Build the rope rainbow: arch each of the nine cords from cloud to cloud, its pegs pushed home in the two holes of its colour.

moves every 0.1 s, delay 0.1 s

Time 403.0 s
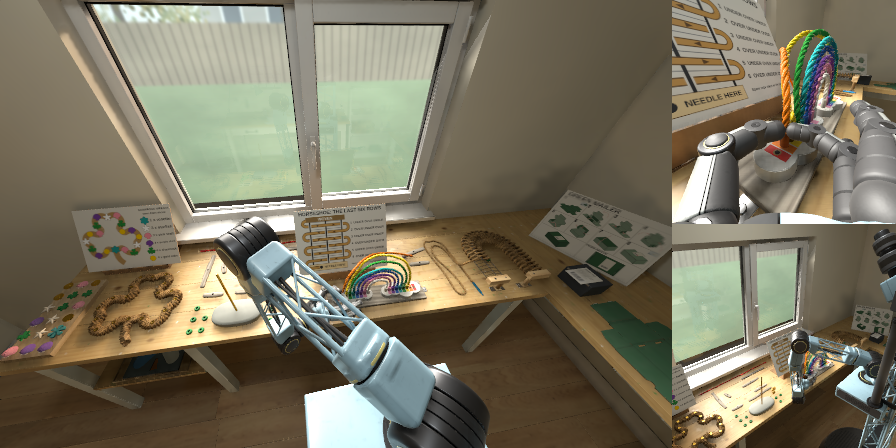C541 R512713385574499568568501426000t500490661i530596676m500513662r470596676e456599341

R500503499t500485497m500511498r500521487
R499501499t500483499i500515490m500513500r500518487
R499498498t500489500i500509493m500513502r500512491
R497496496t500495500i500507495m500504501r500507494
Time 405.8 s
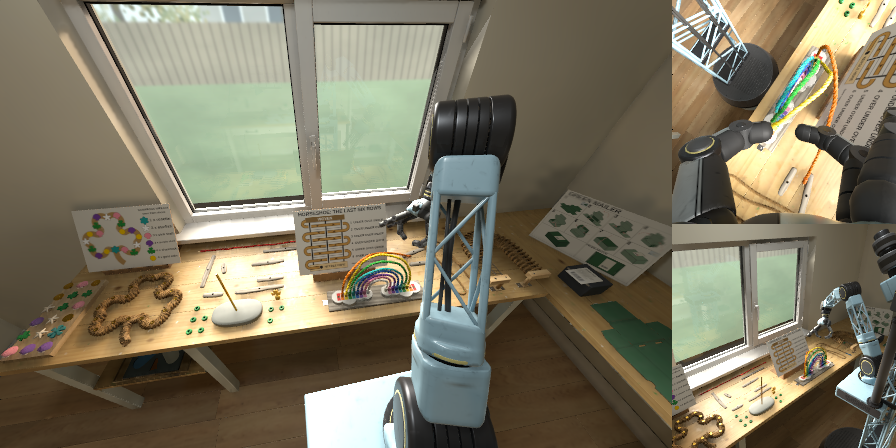C541 R580660409460586467442505581027t500474658i530625657m500524660r470624657e561536346

R540540541511522503500
R537544542508514502500
R534547541505508501500
R529549540
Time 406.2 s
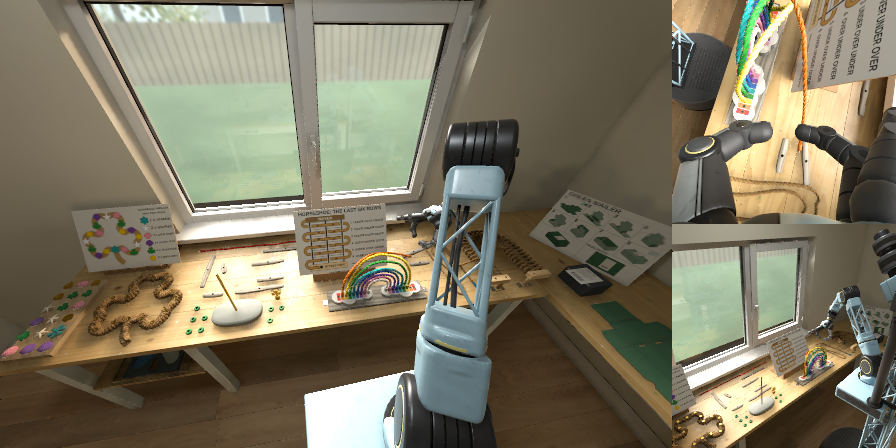C541 R595676427450586490466492594027t500474658i530625657m500524660r470624657e575547355

R526550537
R522550534e518551530
R518548530e515549526
R512542524e512541519
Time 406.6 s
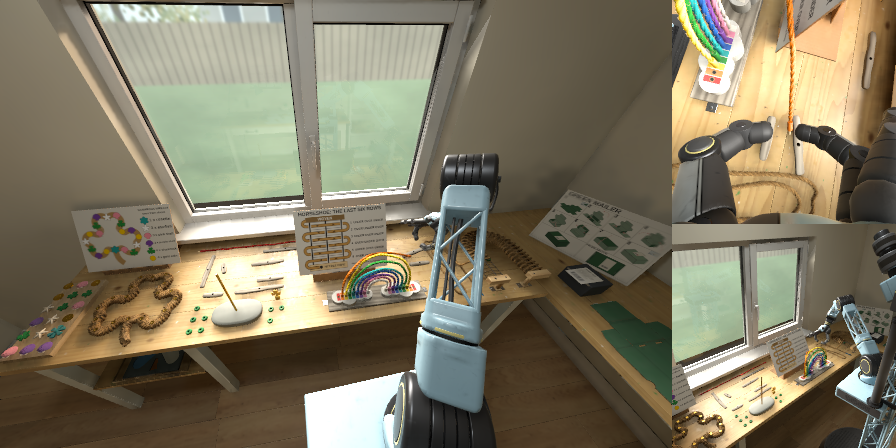C541 R605697443449586491468491594027t500474658i530625657m500524660r470624657e585569370

R508534517e509532513
R505524510e505521508
R502515506
R500507503
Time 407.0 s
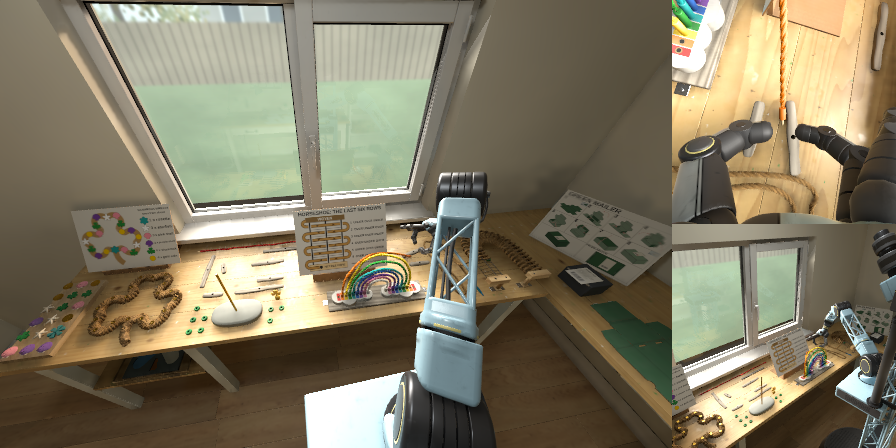C541 R608709449450586491468491594027t500474658i530625657m500524660r470624657e589584376

hold
hold
hold
hold
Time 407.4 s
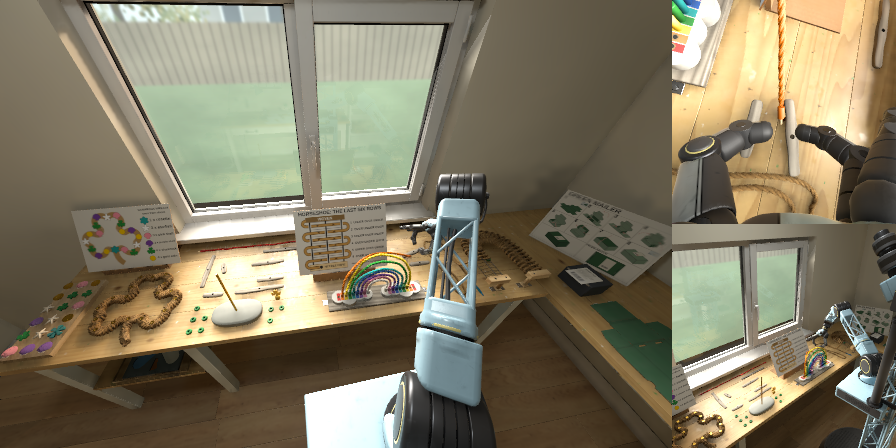C541 R608711450450586492468490594027t500474658i530625657m500524660r470624657e589586377

R498503499
R495506498500499501500
R490511497
R486514496501498502500
R484516495501498502500
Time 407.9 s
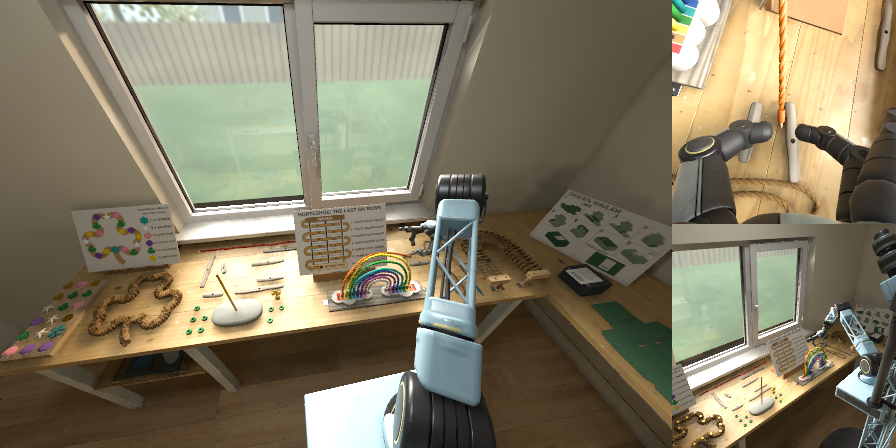C541 R605714449449586492467490594027t500474658i530625657m500524660r470624657e589587377

R486517495500499502500
R487516497
R489514497
R493510498
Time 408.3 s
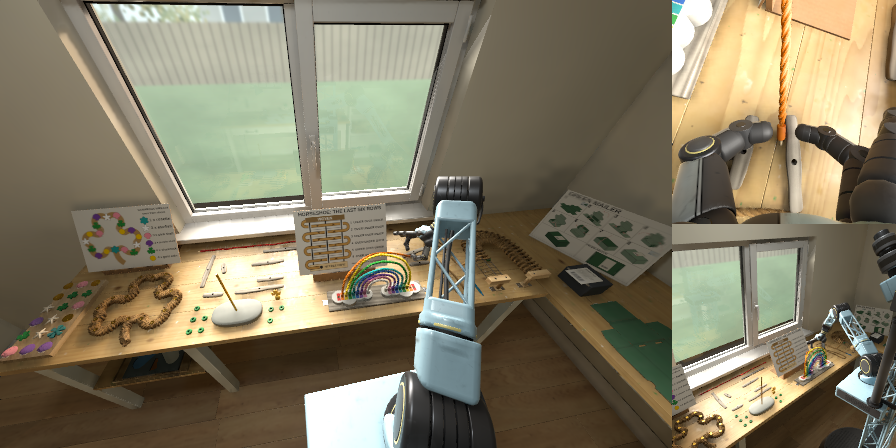C541 R600720447447584491466488593027t500474658i530625657m500524660r470624657e588588378

R497506499
R499503500
hold
R500500500500499500500
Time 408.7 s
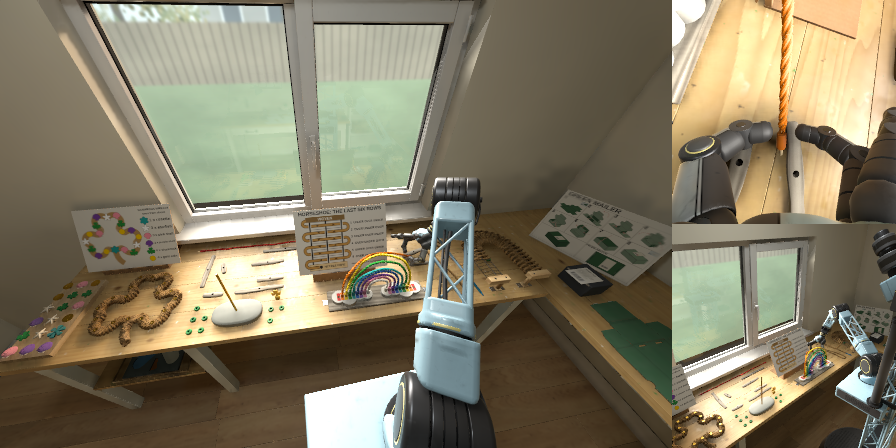C541 R598723447447584491466488593027t500474658i530625657m500524660r470624657e588590379

R500499500
R500499500500500500500
hold
hold
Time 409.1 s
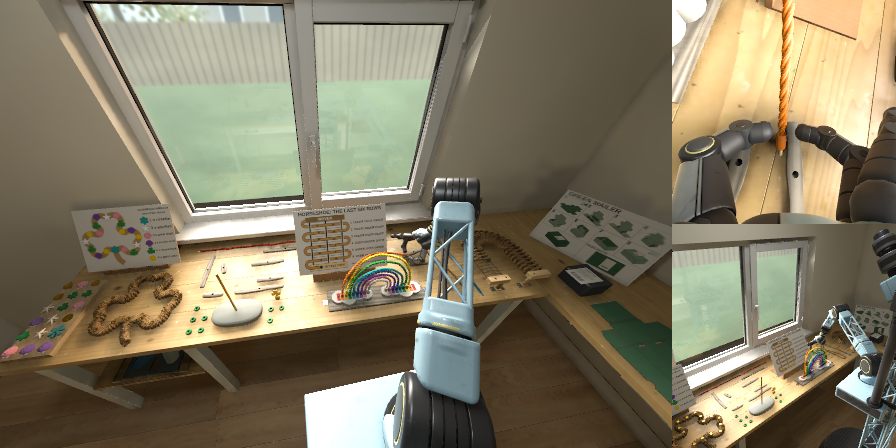C541 R598723447447584491465488593027t500474658i530625657m500524660r470624657e588590379

R499500500t500503500m500496500
Rt500504500m500495500
R499500499t500504500m500495500
Rt500504500m500495500
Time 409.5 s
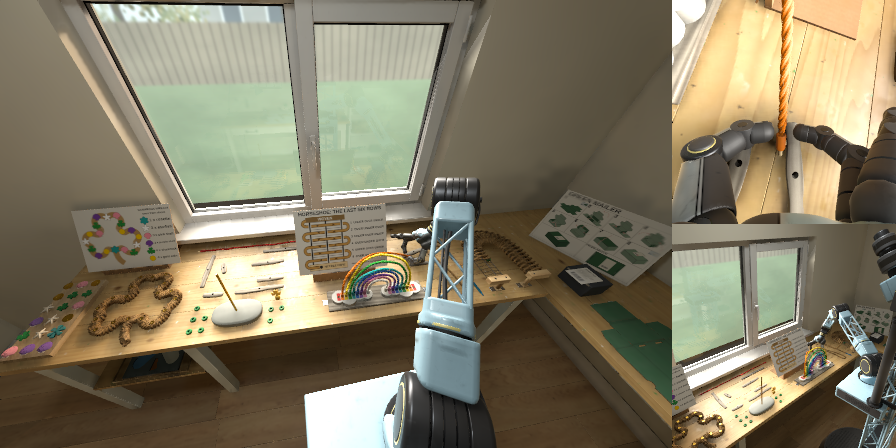C541 R598723447447584491465488593021t500476658i530625657m500521660r470624657e588590379

R500500500t500504500m500495500
Rm500495500
Rt500504500m500495500
Rt500504499m500495500
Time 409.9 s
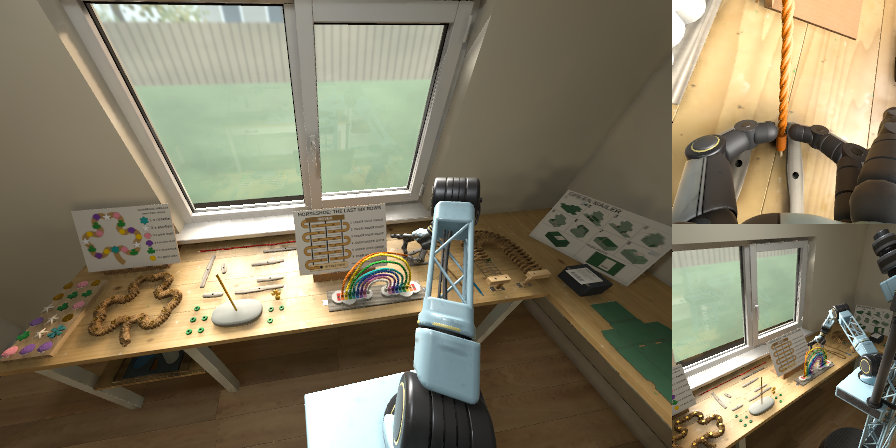C541 R597723447447584491465488593012t500480658i530625657m500515660r470624657e588590379

Rt500504499m500495500
Rt500504499m500495500
Rt500505500m500495500
Rt500502499m500494499
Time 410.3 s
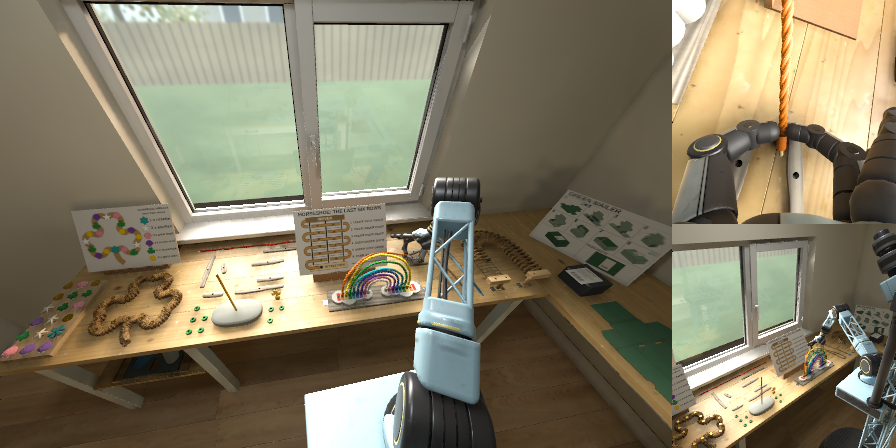C541 R598723447447584491465488593006t500482659i530625657m500512661r470624657e588590379

Rt500507496i500498502m500489494r500497502
R499499500t500514491i500494505m500479486r500493506
R497493498499500502500t500519488i500493506m500473480r500493506
R495485496498500504500i500492506r500492506
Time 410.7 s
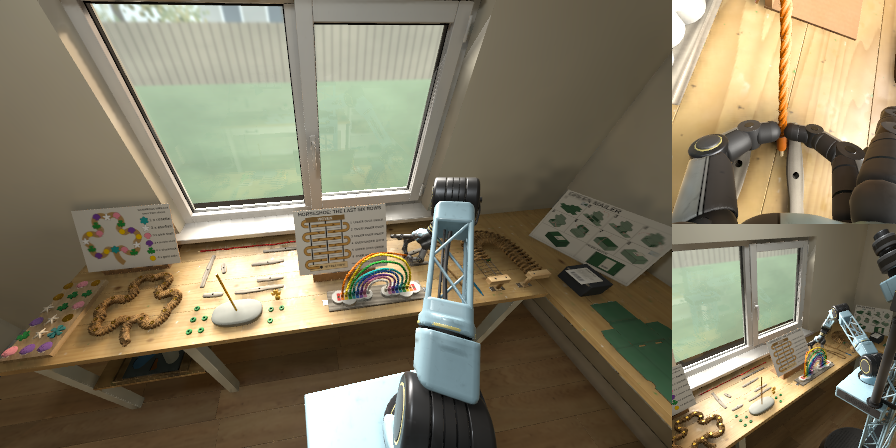C541 R597723447447584491465489593002t500484659i530621660m500510661r470620660e588589379

R492474492497501506500i500492506r500492506e500488495
R488464487495502510500t500516490i500492506m500476484r500492506e503483491
R487458480494505514500t500513492i500492505m500480487r500492505e511480487
R491457473493508518500t500515491i500492505m500478485r500492505e520480483
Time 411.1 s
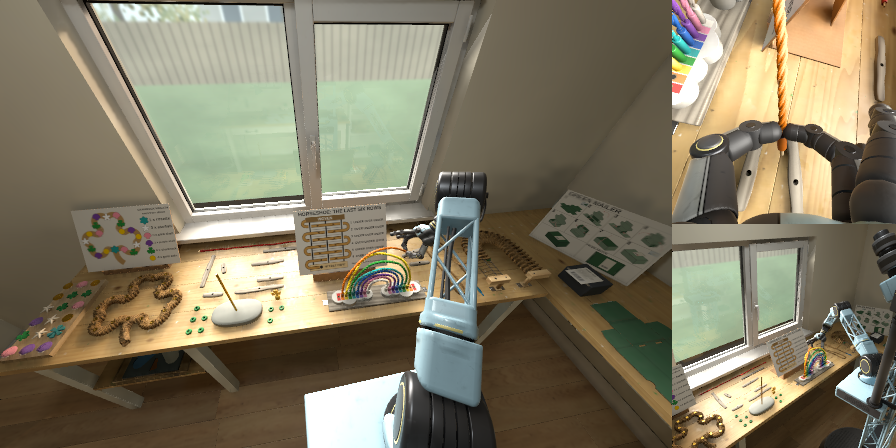C541 R593710442438577488469490594001t500485659i530612667m500509660r470611667e589584376

R495463464493511522500t500516490i500492505m500475483r500492505e529484480
R499472456493514525500t500517489i500492505m500474482r500492505e537489478
R502484449494516528500i500492505r500492504e545498477
R502495445495517530500i500494503r500494503e550508477
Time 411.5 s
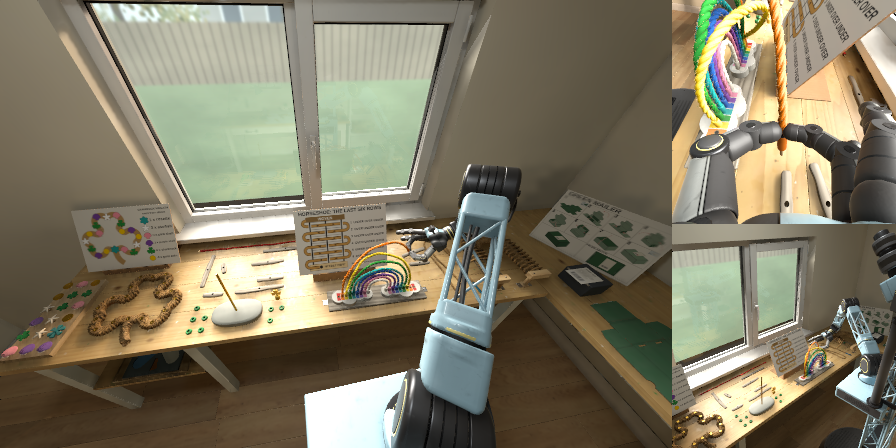C541 R591695424413549497493493599000t500485659i530601674m500509660r470601674e603575365

R500508445497516530500r500496502e552521480
R499516448498515528500r500496502
R497521458499512523500t500517489i500498501
R497521469499508517500i500497501
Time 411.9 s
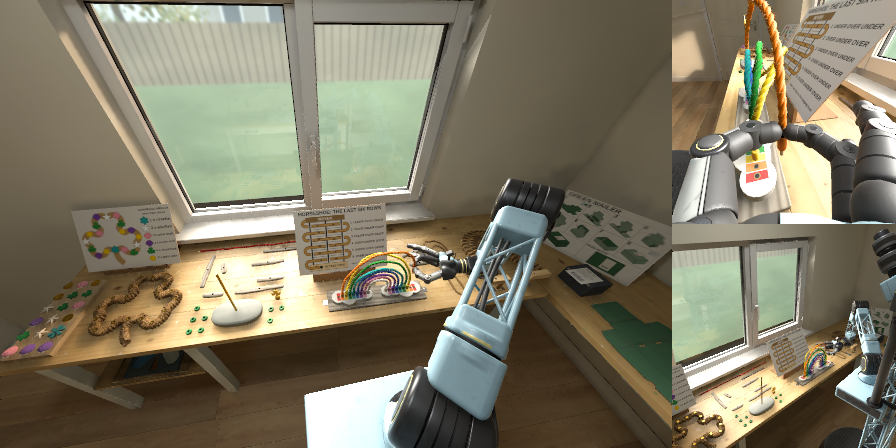C541 R590699404402516515515497599000t500485658i530598675m500509660r470596676e619582359

R497518482499504510500
R498512491499501505500
R499506497
Rt500514491i500498501m500478485r500498500
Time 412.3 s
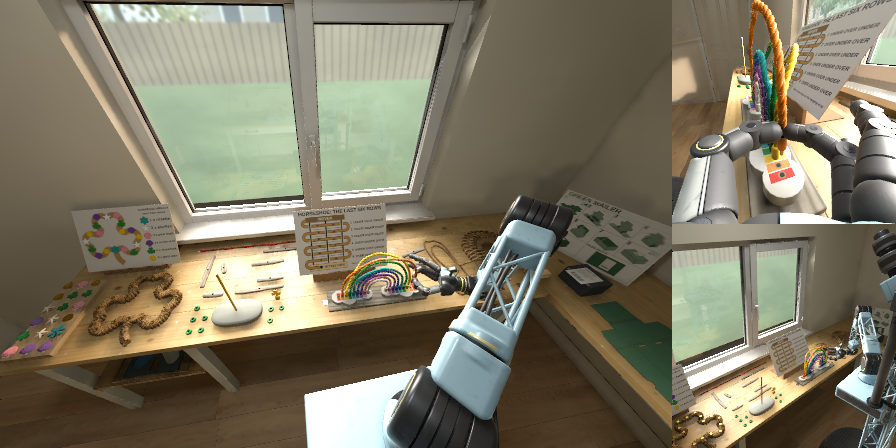C541 R589705398402504520520500598000t500485658i530595676m500509660r470595677e629593357

Rt500511494i500495502m500483490r500496501
Rt500509495i500496501m500486492
R501500499i500499500r500500501
R506502497i500502499r500502500
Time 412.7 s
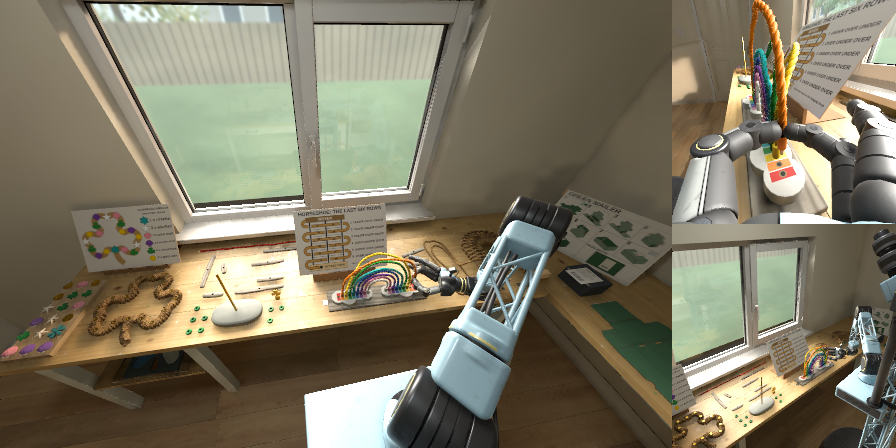C541 R589705398402504520520500598002t500485659i530591678m500510661r470592677e629593357

R510504495500500501500i500503499m500485491r500502499
R506505496t500510494
R499506499m500484490r500501499
R495505501i500501500m500483490
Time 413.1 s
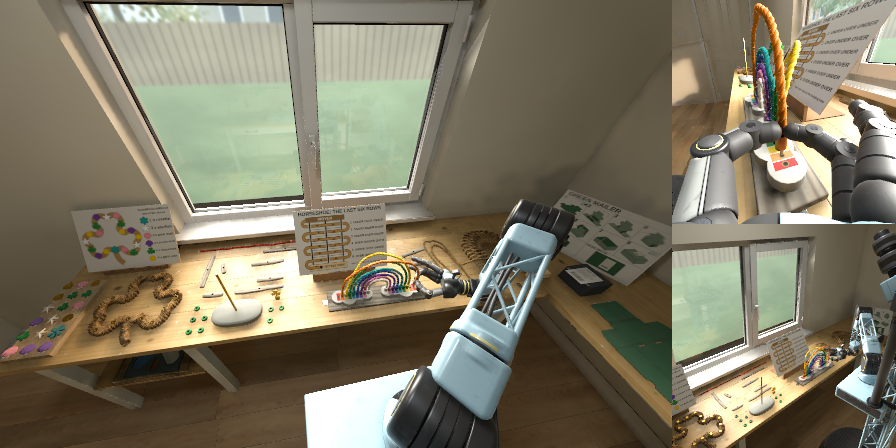C541 R592707397402503520520500598002t500485659i530593677m500510661r470593677e631595356

R495505501t500511493m500483489
R496504501m500482489
R497503501t500512493
R498502501m500481488
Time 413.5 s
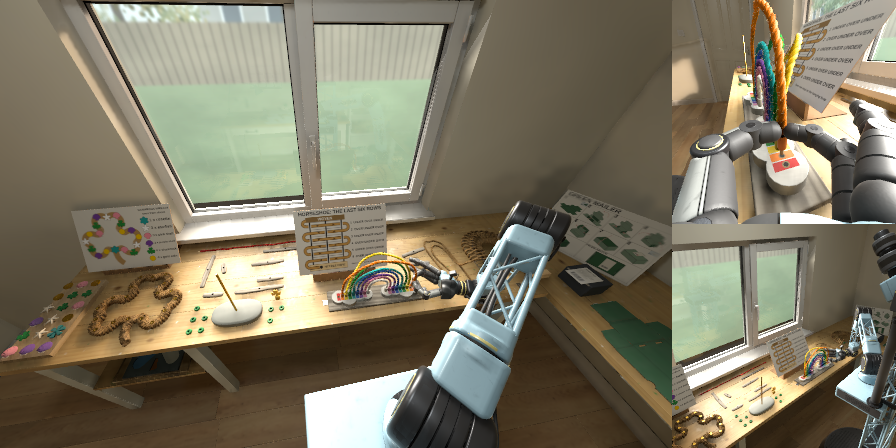C541 R590709397402503520520500598001t500485659i530594677m500510661r470594676e631597357

R499502500
R500503500t500513492e497502503
R500504500m500480487
R500503500
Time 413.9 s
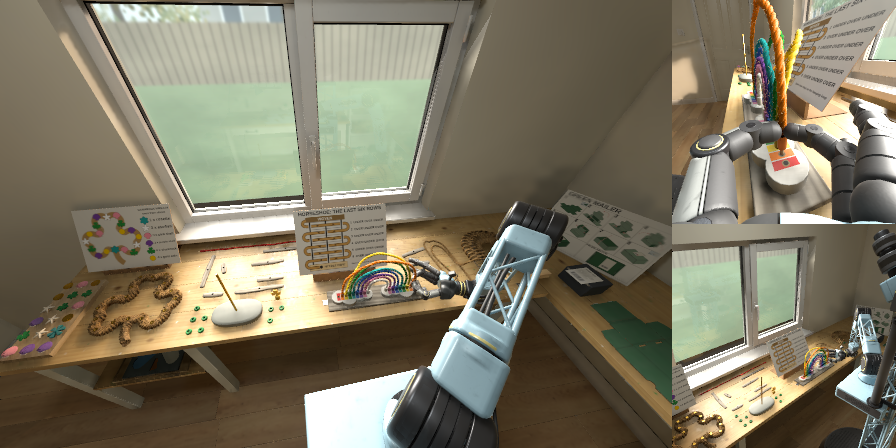C541 R590710397402503520520500598001t500485659i530594677m500510661r470594676e630598358

Rm500479486
Rt500510494i500498500m500484490r500499501
Rt500509494i500499500m500485491
Rr500500501
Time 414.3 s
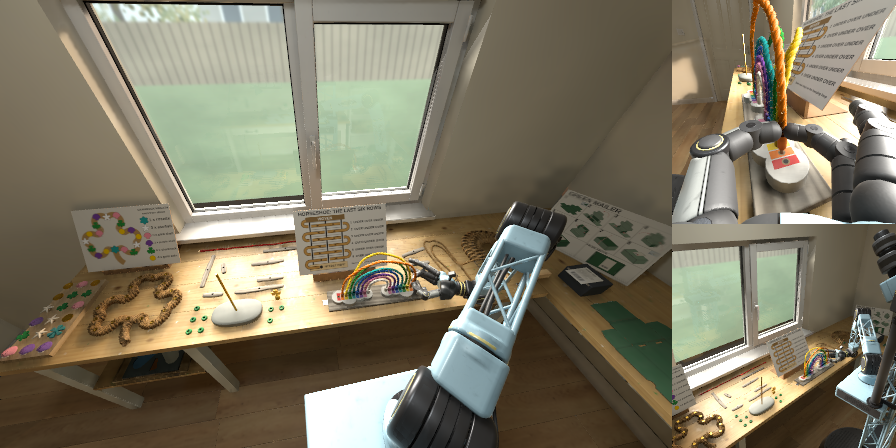C541 R590710397402503520520500598001t500485659i530593677m500510661r470594677e630599358

R500501500500500499500i500501500r500501500
Rr500501499
R499503501499500498500i500501500r500501499
R499505501499500498500t500511493m500483489
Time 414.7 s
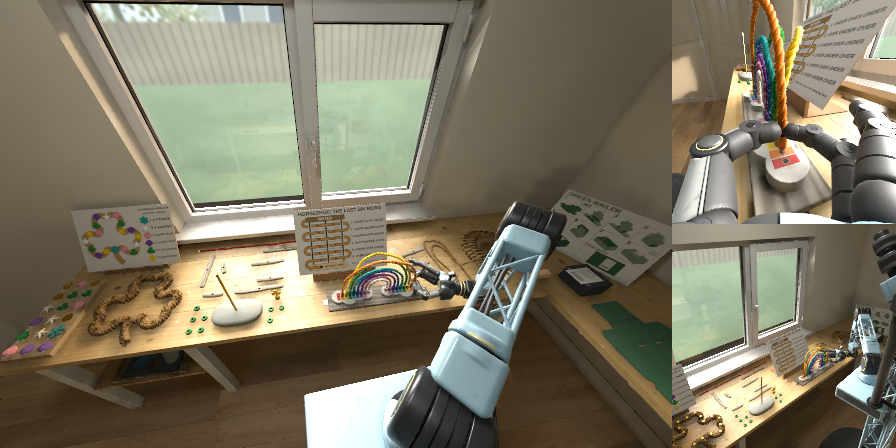C541 R590710397402504520520500598002t500484659i530594677m500510661r470594677e630598358

R500506501500500498500t500513492m500480487
R500508501500500498500t500514491m500478485
R500508501t500515491m500477485
R499508500t500514491i500502499m500478485r500502499
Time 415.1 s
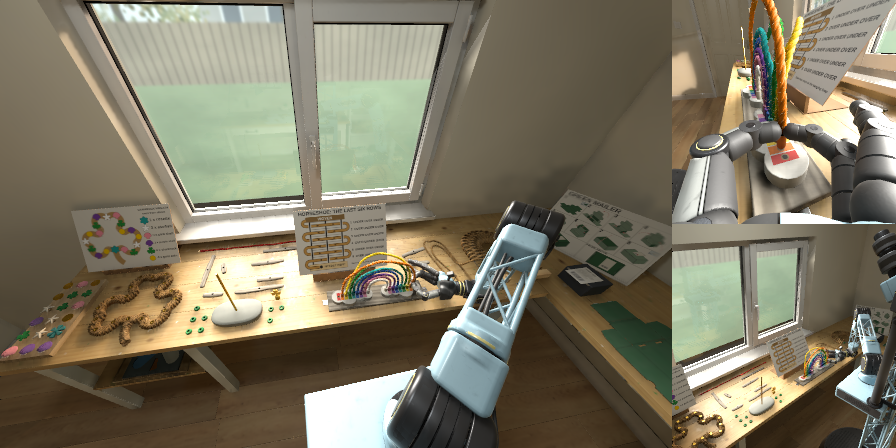C541 R590712398402507520520500598001t500485659i530594677m500509661r470595676e629598359

R500508500t500515491i500504498r500504498
R500506500m500477484
Rt500516490i500503498
Rm500476483
Rm500475483
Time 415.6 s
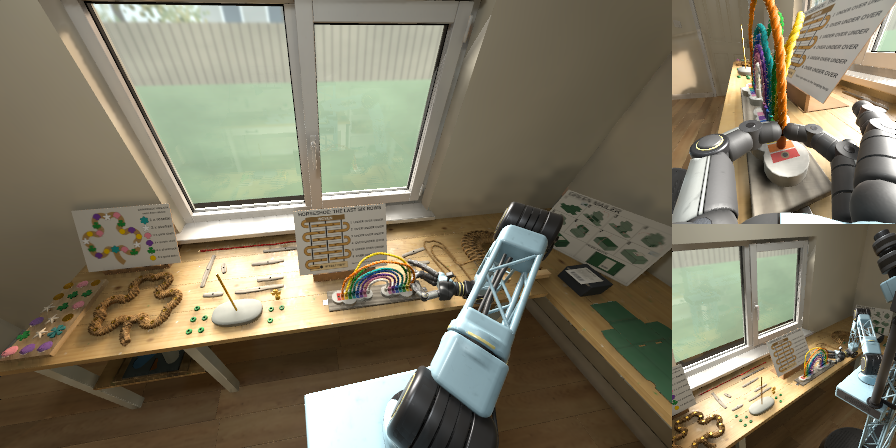C541 R590713398402507520520500598001t500485659i530598675m500509661r470598675e630599360

Rt500517489i500499500m500475482r500499500
Rt500516490i500499501m500475483
Rt500504501i500506497m500490498r500507497
R500504500t500472516i500518490m500521512r500515491
R500503500t500454517i500520487m500552516r500523485
R498501500t500450513i500516489m500563513r500516489
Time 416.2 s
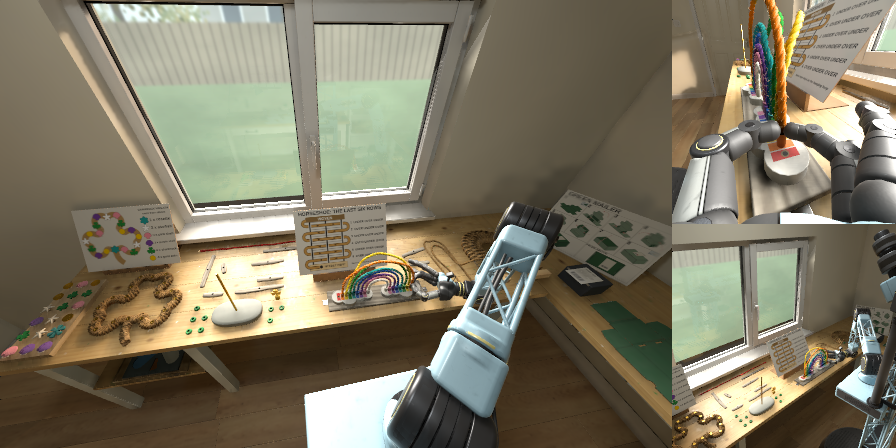C541 R590714398402508520520500598006t500481663i530604672m500511665r470604672e630599359

R500498500t500461503i500513490m500546505r500512491
R502497500t500479500m500521500r500507494
R504497499m500505500r500505496
R507496498t500497499
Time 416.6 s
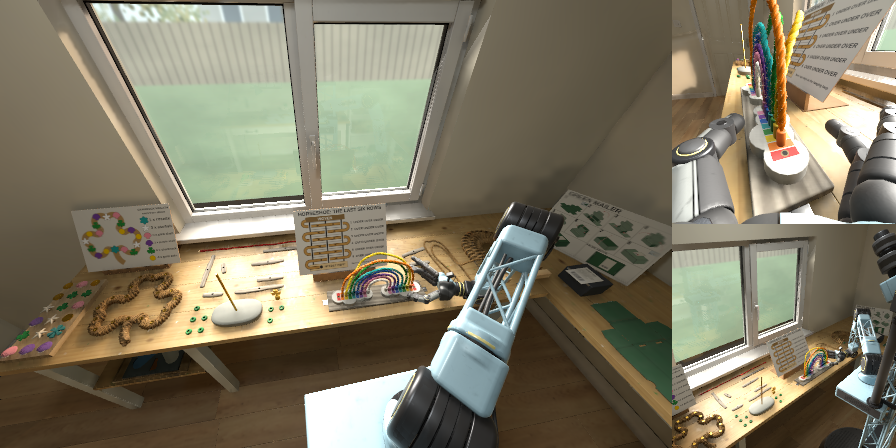C541 R590714398402507520520500598116t500430677i530624658m500570678r470621659e630599359

R512492498500499499500
R517488499500498497500
R521484500499497495500
R524480501499496493500
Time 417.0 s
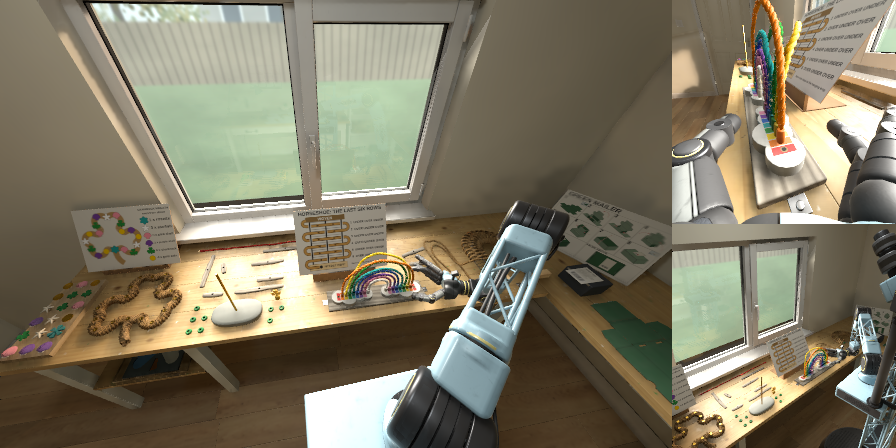C541 R595710397402509518519500598119t500428676i530625657m500571678r470625657e630596357

R521475502499494491500e486472499
R515471503499494489500e480466500
R507469505499493488500e475461499
R501467505500492487500e471458498
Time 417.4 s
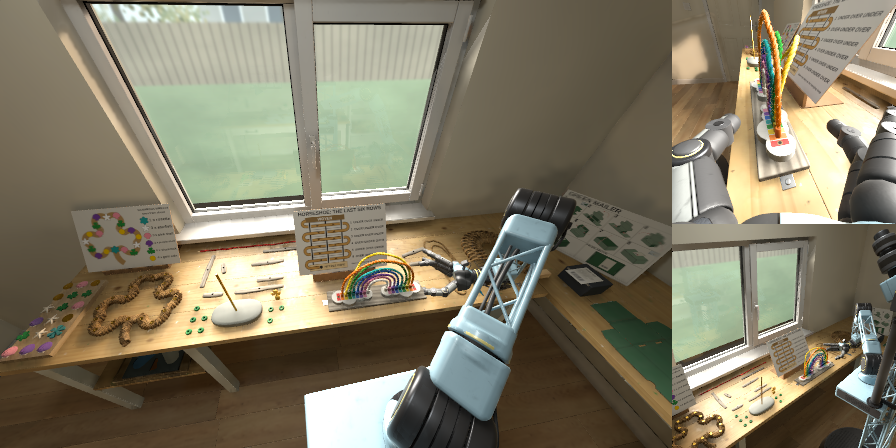C541 R604701397403522512512500599120t500428676i530625657m500571678r470625657e625585356

R495464506500492486500e466455496
R491463506499493485500e462454494
R488464505499493486500e461457492
R485466505500493487500e462460491
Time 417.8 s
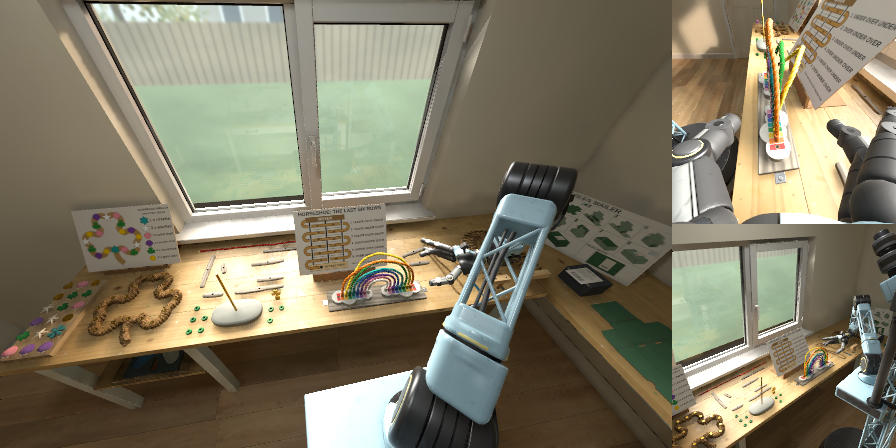C541 R603686400409542501501499600120t500428676i530625657m500571678r470625657e611566354

R481470503500494488500
R477472502500495488500
R474474500501496489500
R472475500501496490500
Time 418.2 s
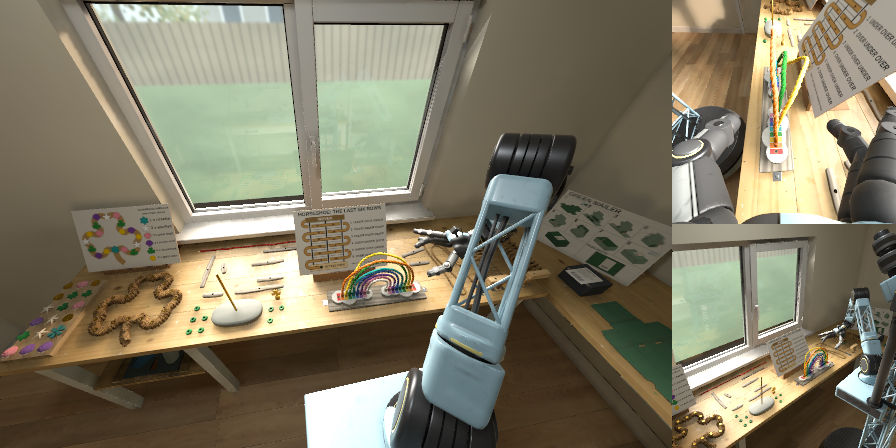C541 R595674401418558494493500600120t500428676i530625657m500571678r470625657e596549349

R471476499501496490500
R470478500501497491500
R470480499501497492500
R471484498500497492500
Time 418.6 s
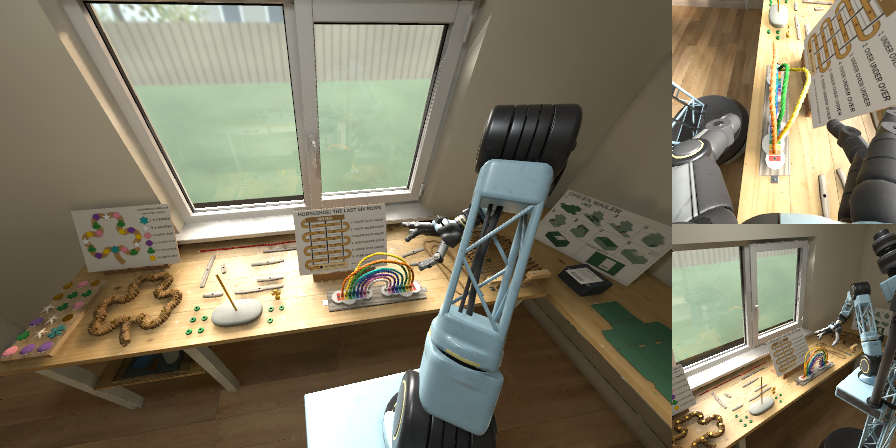C541 R582663400429570492488499599120t500428676i530625657m500571678r470625657e578534338

R472489498500498493500
R472494497501499494500
R473499497501500495500
R473501496501500496500
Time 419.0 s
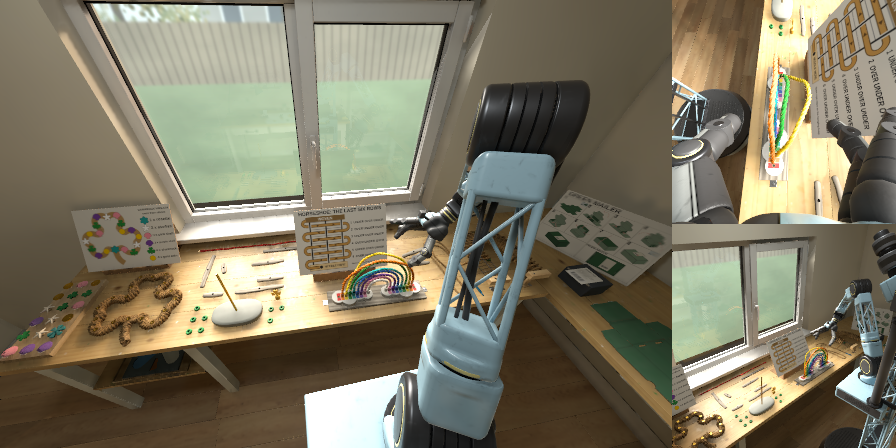C541 R571659399436576491485500599120t500428676i530625657m500571678r470625657e571529333

R473502496501500496500
R473502496500500496500
R475502496500500497500
R478502497501500497500
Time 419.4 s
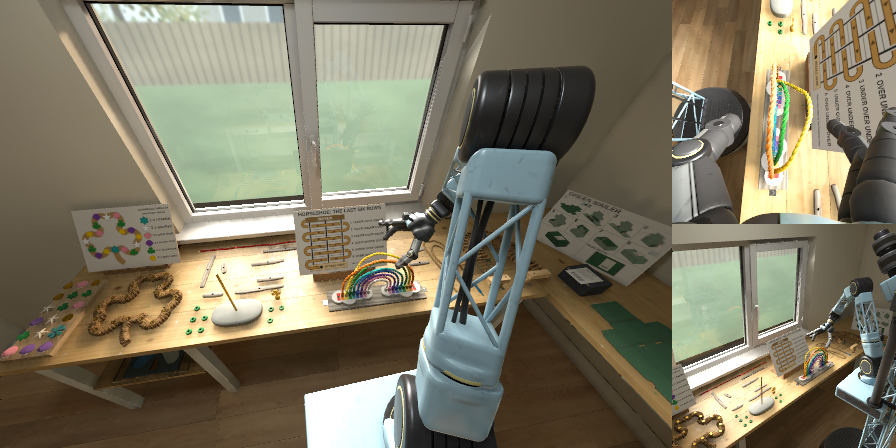C541 R560660398441580491485500599120t500428676i530625657m500571678r470625657e565525328

R485501497e489496495
R490500499
R495500500500499499500
hold
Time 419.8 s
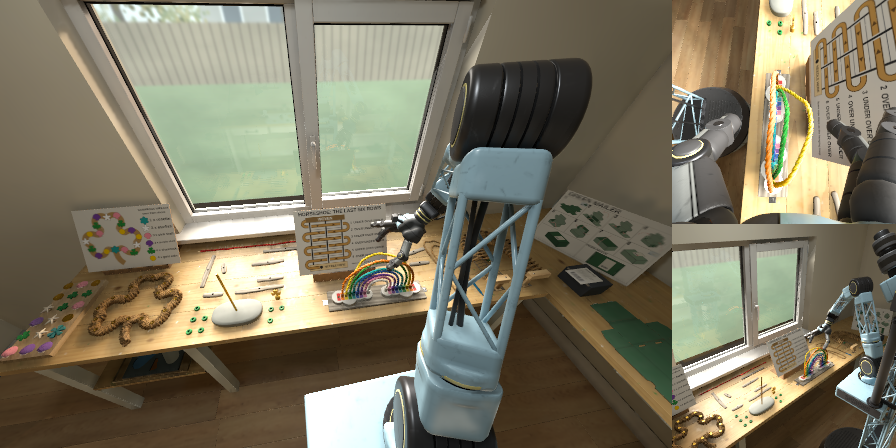C541 R553661397443582492485499599120t500428676i530625657m500571678r470625657e561523326

R500500499500500500500
hold
hold
R500503500
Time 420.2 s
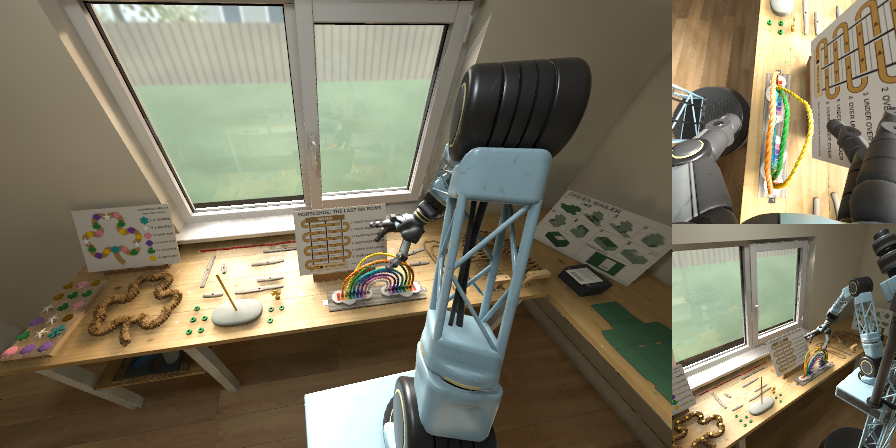C541 R552661396443582492485499599120t500428676i530625657m500571678r470625657e560523326

R500508501
R500515501
R500520501
R500524501
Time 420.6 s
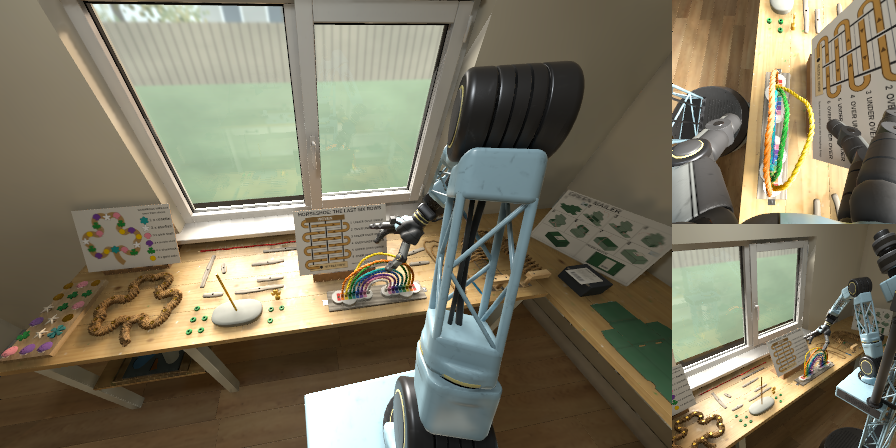C541 R552664397443582492485500599120t500428676i530625657m500571678r470625657e561524328

R500526501
R500526500
R500524500
R501518498
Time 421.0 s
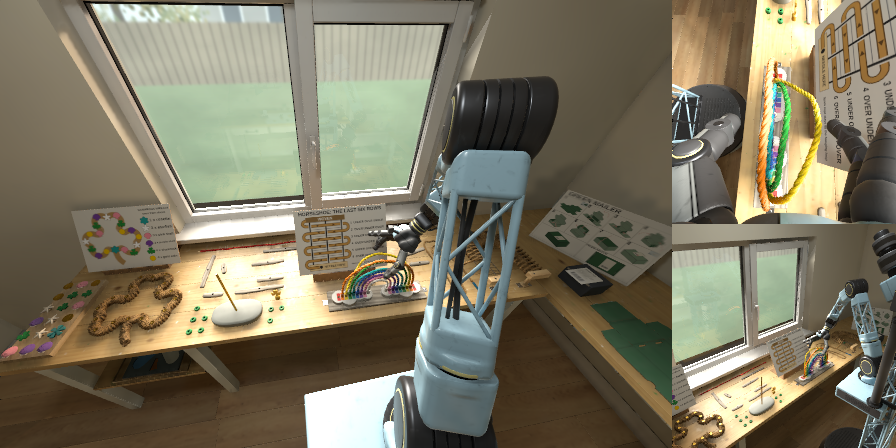C541 R552675397443582491485500599120t500428676i530625657m500571678r470625657e562529336

R501512494
R501504490
R502498487
R502494486m500499499
